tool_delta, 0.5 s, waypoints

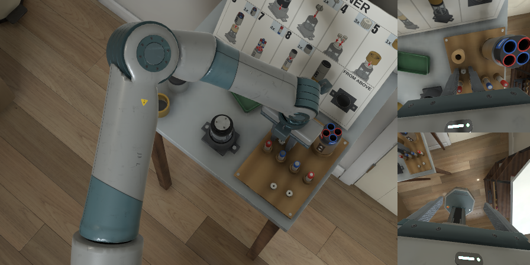R 243 922 -27, 0 100 0, 50 0 -87, 128. L 194 1239 416, 0 100 1, 77 0 -64, 30. Camera 1253, 0 94 33, 100 1 0

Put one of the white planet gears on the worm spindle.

R500500500500500500500 L500500500500500500470
